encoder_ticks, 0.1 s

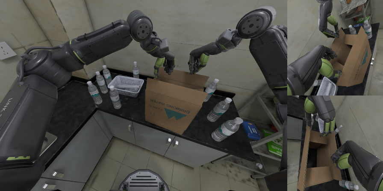R joints 83 50 -46 97 85 -93 8, 508 -233 1201, -2 1 -100, 81 58 -2, 0, tips 11 42 122, 21 48 125, 4 51 126, -12 51 122, -27 52 109. L joints 102 14 -77 84 91 -68 12, 496 -92 1197, 5 -3 -100, -48 87 -5, 52, tips 15 -13 124, 21 -80 126, 4 -80 125, -13 -81 122, -27 -83 109. Torso joints 473. Base. Head 0 45. Camera 106 -1 1444, 70 0 -71, 0 -100 0
2987,2616,1526,3150,3011,994,2137,0,11,42,122,21,48,125,4,51,126,-12,51,122,-27,52,109,3210,2205,1170,3004,3081,1277,2184,52,15,-13,124,21,-80,126,4,-80,125,-13,-81,122,-27,-83,109,473,0,0,2048,2050,2560

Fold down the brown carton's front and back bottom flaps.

2980,2585,1533,3090,3016,1028,2047,0,12,43,122,22,48,125,4,50,125,-12,50,122,-28,52,109,3220,2254,1151,3150,2983,1311,2389,52,15,-14,124,21,-80,126,4,-80,125,-13,-81,122,-27,-83,109,473,0,0,2048,2050,2561
